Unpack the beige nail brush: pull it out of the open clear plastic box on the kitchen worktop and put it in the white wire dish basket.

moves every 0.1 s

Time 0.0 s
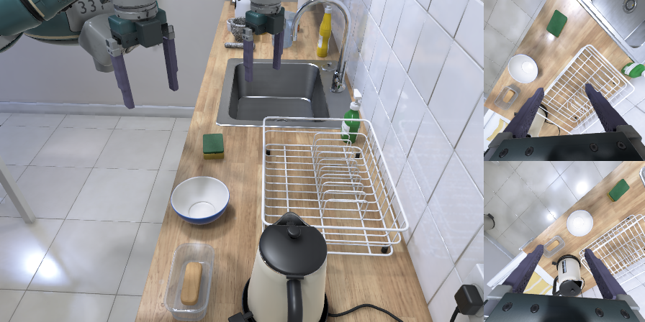C542 R458588391500600500574500567080e408548376 L510604443500600500574500567080e503552498

L500500500500500500463
R492503495e491499493 L496501490498502499500
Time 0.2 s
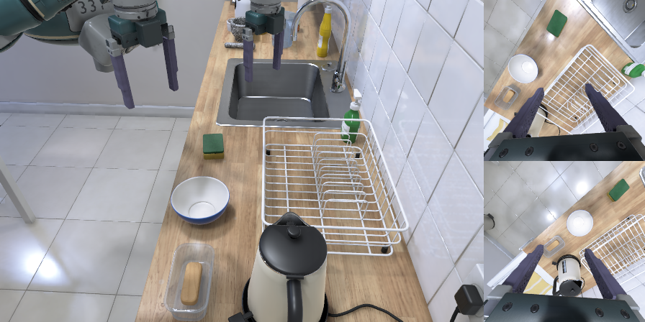C542 R458588391500600500574500567080e408548376 L510604443500600500574500567080e503552498

R480508487e478499484 L490502474496506498500
R468513478e465499477 L483504459493510498500
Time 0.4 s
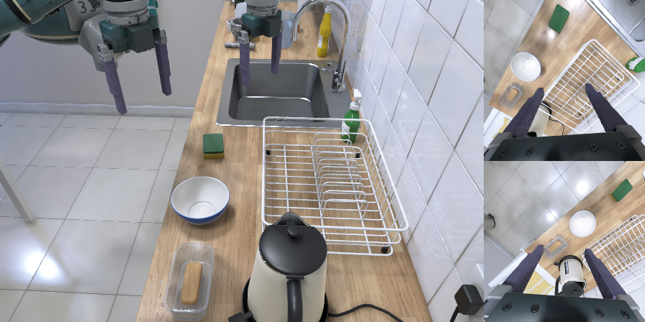C542 R453590388500600500574500567080e404548373 L508604437502600497577501563078e504552495

R461516474e458503476 L479505450491512497500
R457517472e453502478 L477505445489513497500
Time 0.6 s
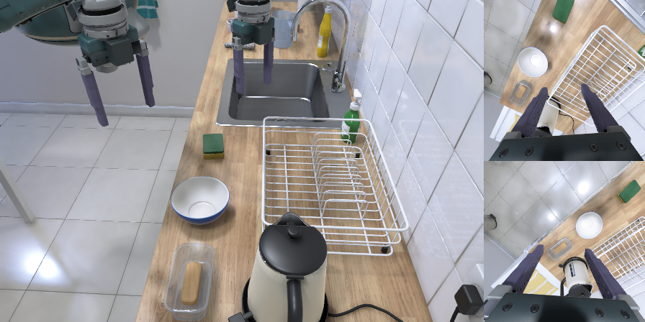C542 R445593382501600499574500567080e396548368 L504605427503599490582503557060e504553489

R456517472e451503482 L477504443489514496500
R456518471e449505486 L477504443489514496500
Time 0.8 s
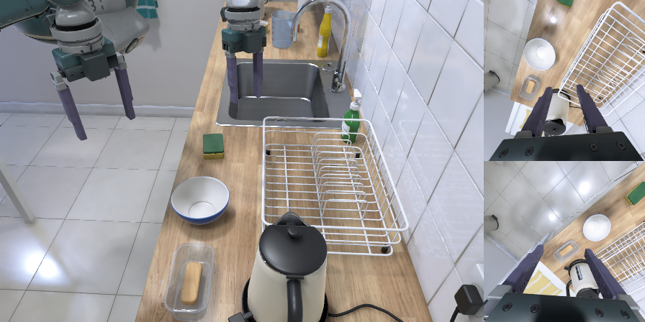C542 R439596378501600500574500567080e386549364 L500606419504599485586504551047e504554483

R456518471 L477505443490514496500
R456518470 L476505443489514497500
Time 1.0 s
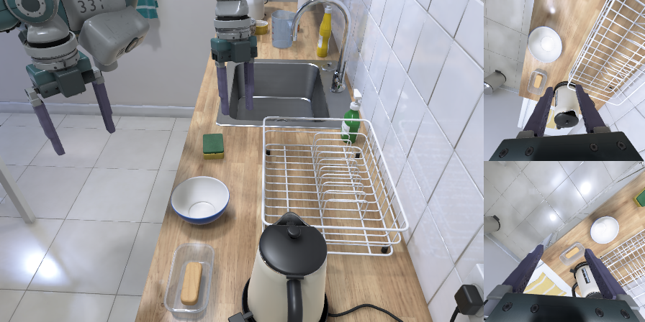C542 R431599373501600500574499567080e377550362 L496607408505598478591505542043e502554475

R456517471 L476505443489514497500
R457517471 L476504443489513496500
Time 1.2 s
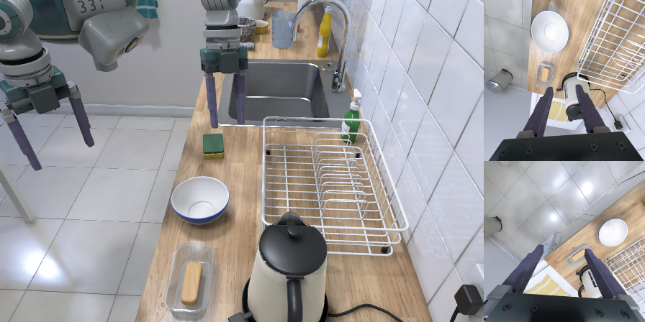C542 R420604366501600500574499567080e367552362 L490608394504595470595506531043e500556468

R458517472 L477504443489513496500
R462515475 L477504443489514496500
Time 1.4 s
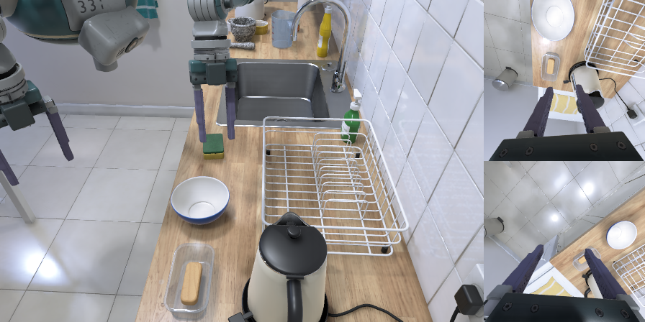C542 R412607360501600500574499567080e358554363 L485609383503593463597505522043e497557461

R468513478 L477504444489514496500
R478509485 L476504444489514496500
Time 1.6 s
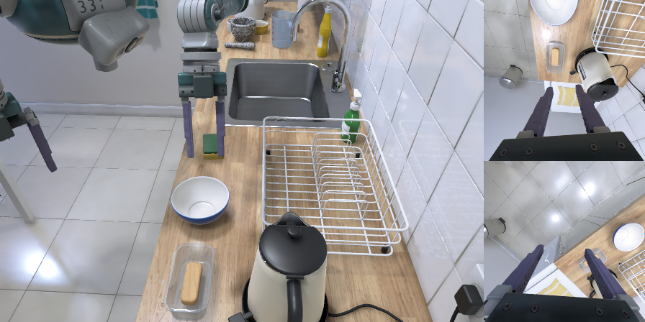C542 R406609356501600500574500567080e352554365 L480610373502590457599504512043e493559454

R489504493 L476503444489513496500
L478503446490512496500
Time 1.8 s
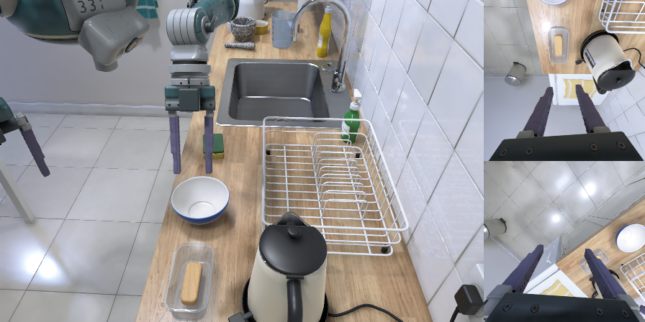C542 R404610355500600500574500567080e350554365 L475611362500587451600502503043e487560448

L480503452492510497500
L486502466494506498500
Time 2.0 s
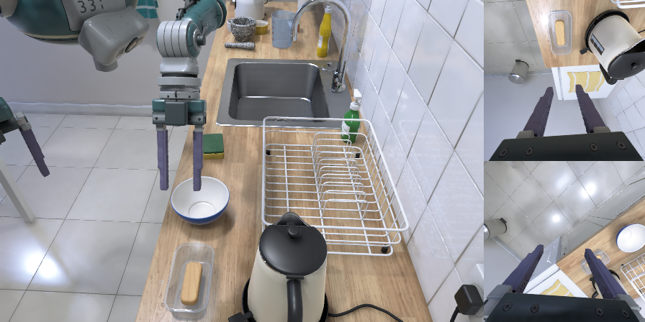C542 R404610355500600500574500567080e350554365 L472611353498585447600501497043e480561441

hold
L500500495
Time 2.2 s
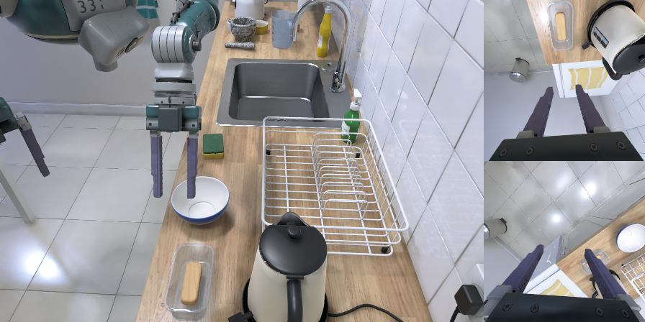C542 R404610355500600500574500567080e350554365 L471611351498584446600500496043e476561439

hold
hold
hold
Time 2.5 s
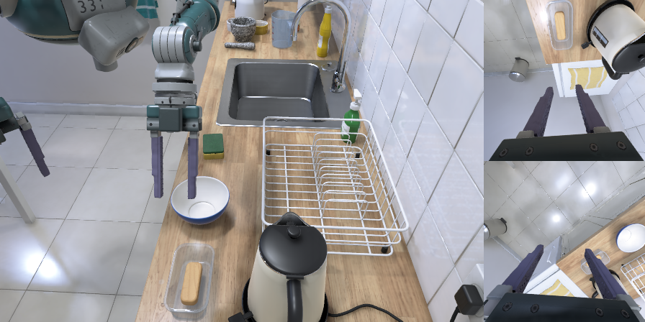C542 R404610355500600500574500567080e350554365 L471611351498584445600500496043e476561439

R500503500e500502500 L500503500e501500500
R500508500e500506500 L500508500e501505500
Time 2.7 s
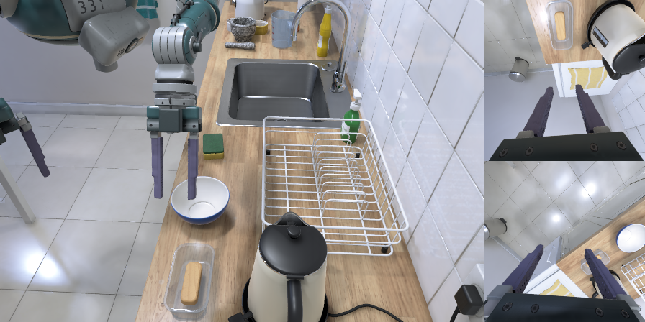C542 R404610355500600500574500567080e350555365 L471612351498584445600500496043e476561439

R500514500e500513500 L500513500e500512500
R500518500e500517500 L500518500e500517500
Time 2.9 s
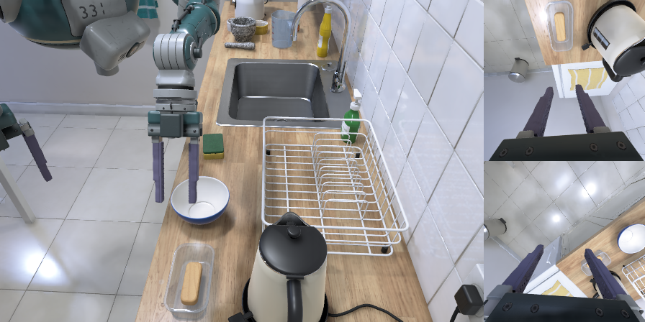C542 R404613355500600500574500567080e350557365 L471614351498584445600500496043e476563439

R500523500e500521500 L500523500e499521500
R500525500e500521500 L500524500e499522500
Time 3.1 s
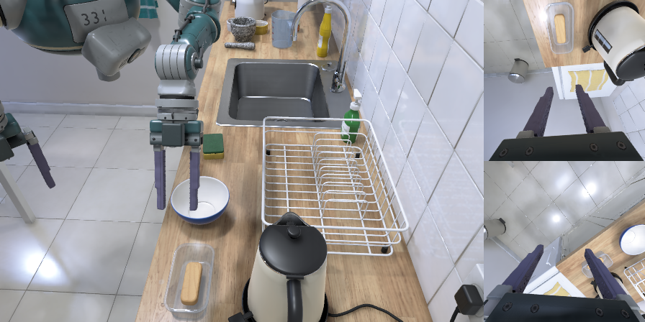C542 R404618355500600500574500567080e350560365 L471620351498584446600500496043e476567439

R500521500e500519500 L500521500e500520500
R500519500e500519500 L500519500e501519500
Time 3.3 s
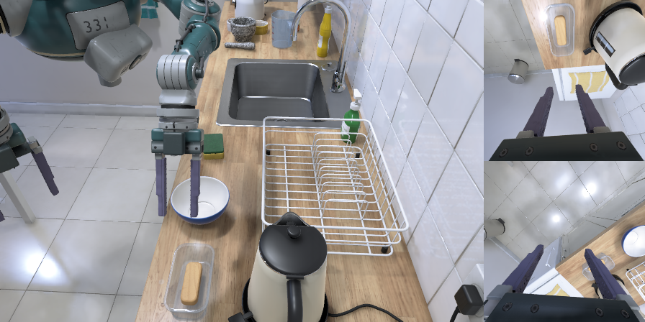C542 R405622355500600500574500567080e350564365 L471624351498584445600500496043e476571439

R500521500e500522500 L500522500e500522500
R500522500e500522500 L500522500e500522500
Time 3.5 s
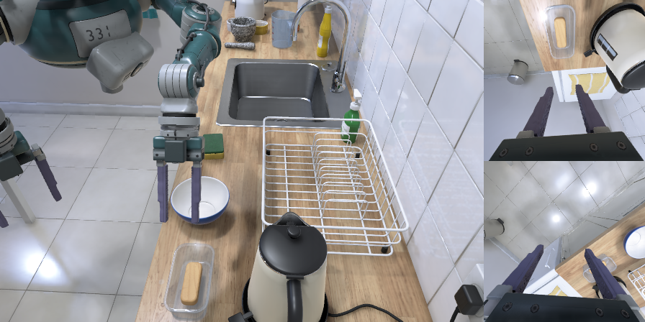C542 R404626355500600500574500567080e350568365 L471628351498584445600500496043e476575439

R500523500e500522500 L500523500e500523500
R500523500e500523500 L500523500e500523500
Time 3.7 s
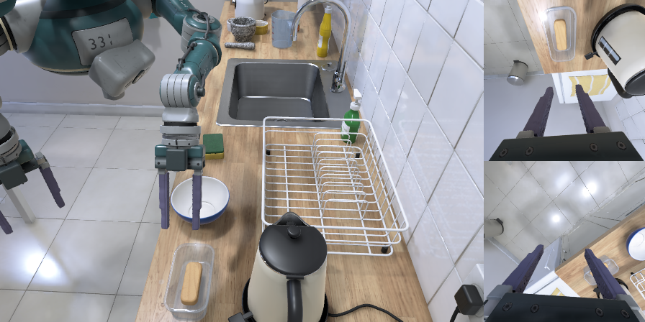C542 R405631355500600500574500567080e350573365 L471632351498584445600500496043e476579439

R500521500e500522500 L500521500e500521500
R500522500e500522500 L500522500e500521500
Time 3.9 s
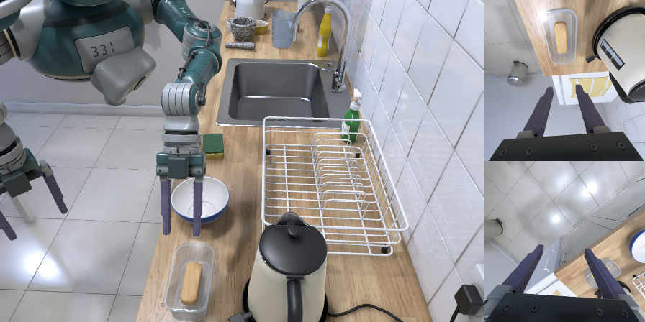C542 R405635355500600500574500567080e350577365 L471636351498584445600500496043e476584439

R500521500e500522500 L500521500e500522500
R500522500e500522500 L500522500e500522500
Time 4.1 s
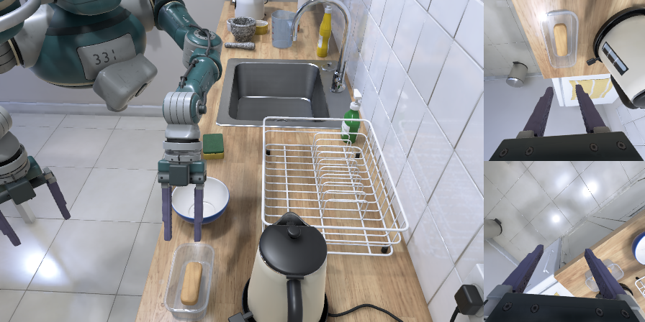C542 R404639355500600500574500567080e350581365 L471641351498584445600500496043e476588439

R500522500e500522500 L500522500e500523500
R500524500e500523500 L500524500e500524500
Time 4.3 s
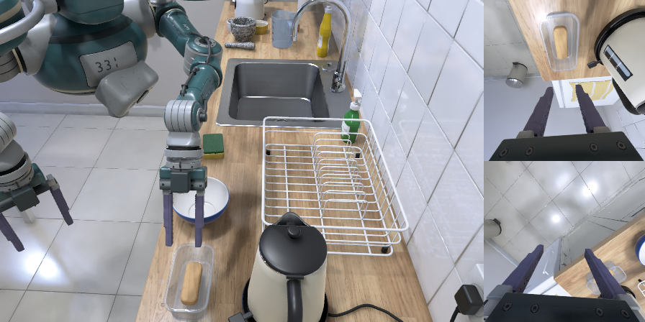C542 R405642355500600500574500567080e350585365 L471644350498584445600500496043e476592439

R499523501e499523500 L500523500e500523500
R500522500e500523500 L500522500e500522500
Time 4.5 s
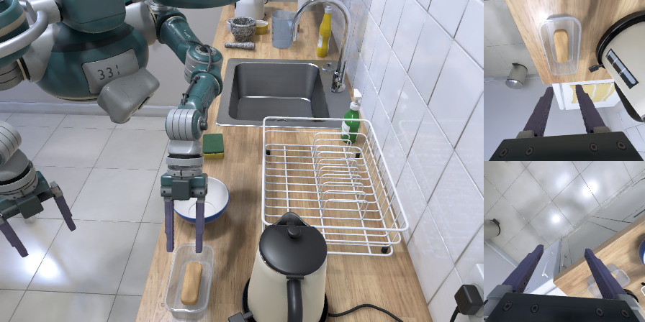C542 R404648355500600500574500567080e350590365 L471650351498584445600500496043e476597439

R500521500e500522500 L501521500e500521500
R500520500e500520500 L500519500e500519500
